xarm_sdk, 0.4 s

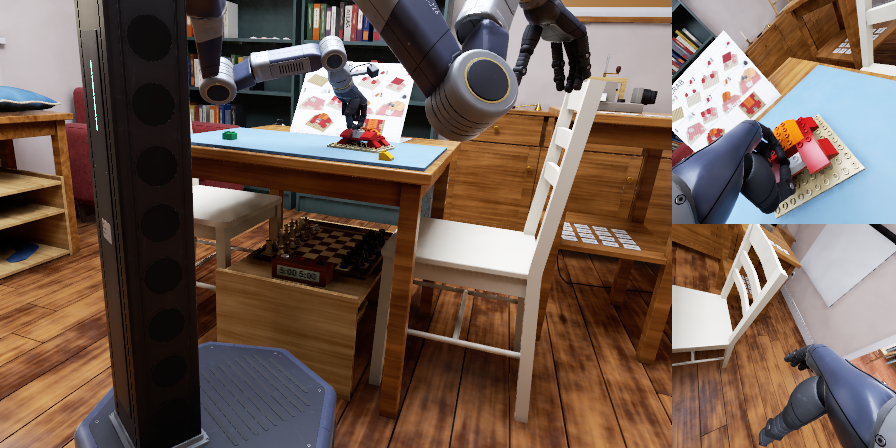R 464 -344 929, 0 0 -100, 97 -26 0, 96, tips 15 -12 123, 21 106 124, 4 106 125, -13 107 122, -28 104 102. L 557 226 782, 8 3 -100, -93 -36 -9, 4, tips 17 -33 106, 18 -59 108, 7 -45 62, -10 -42 56, -22 -42 51. Base. Camera -354 -759 912, 63 72 -30, 76 -64 5
right.set_servo_cartesian([463.8, -343.5, 929.5, -179.9, -0.2, 75.0])
right.set_gripper_position(850)
right.move_thumb(15.0, -12.0, 123.1)
right.move_index(21.1, 105.6, 124.2)
right.move_middle(4.0, 106.3, 125.3)
right.move_ring(-12.5, 106.7, 121.6)
right.move_little(-28.1, 104.4, 102.2)
left.set_servo_cartesian([556.7, 225.7, 782.0, -175.1, -0.1, -68.7])
left.set_gripper_position(32)
left.move_thumb(17.4, -33.3, 105.9)
left.move_index(18.1, -58.9, 108.4)
left.move_middle(6.7, -44.9, 62.4)
left.move_ring(-9.8, -42.1, 56.4)
left.move_little(-22.0, -42.1, 51.1)
base.move(0.0, 0.0, 0.0)

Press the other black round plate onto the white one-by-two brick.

right.set_servo_cartesian([463.8, -343.6, 929.6, -179.9, -0.2, 75.0])
left.set_servo_cartesian([554.9, 222.4, 780.1, -175.2, -0.1, -68.8])
left.set_gripper_position(0)
left.move_thumb(17.7, -37.9, 102.9)
left.move_index(19.6, -50.0, 103.9)
left.move_middle(6.7, -44.4, 62.7)
left.move_ring(-9.9, -42.3, 56.3)
left.move_little(-21.7, -42.1, 51.0)
base.move(-0.1, 0.0, 0.0)
